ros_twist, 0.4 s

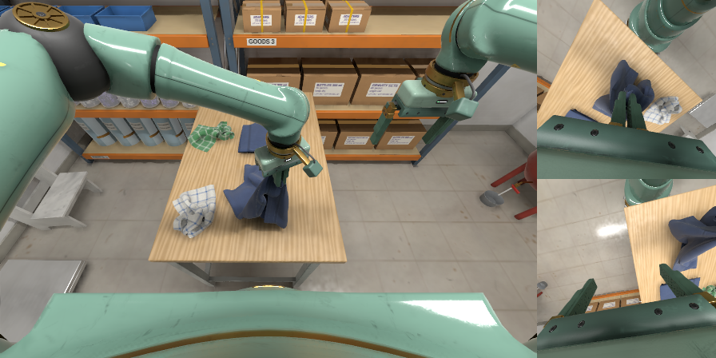R 427 -299 1222, 0 0 -100, -2 100 0, 110. L 387 -30 1113, 0 0 -100, -43 90 0, 5. Base. Head 0 55. Camera 96 0 1534, 57 0 -82, 0 -100 0

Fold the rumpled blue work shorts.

right_twist: {linear: {x: 0.000, y: 0.000, z: 0.000}, angular: {x: 0.00, y: 0.00, z: 0.00}}
right_gripper: {position: 0.110}
left_twist: {linear: {x: 0.000, y: 0.000, z: 0.000}, angular: {x: 0.00, y: 0.00, z: 0.00}}
left_gripper: {position: 0.000}
cmd_vel: {linear: {x: 0.000, y: 0.000}, angular: {z: 0.000}}
head: {pan: 0.00, tilt: 0.00}
